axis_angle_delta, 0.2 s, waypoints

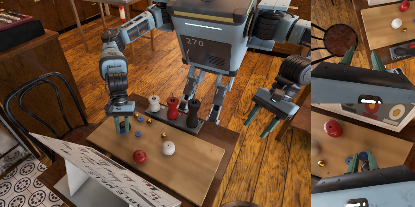R 657 -119 826, 30 17 -94, 50 -87 0, 27. L 504 337 946, 43 -21 -88, -43 -90 0, 50. Base. Camera 1007 301 1430, -61 -43 -66, -54 84 -5

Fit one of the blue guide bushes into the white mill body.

right position: -1.4 0.2 4.7; rotation: -0.12 0.94 0.32 0.1; gripper: 0.0
left position: 0.0 0.0 0.0
base: 0.0 0.0 0.0
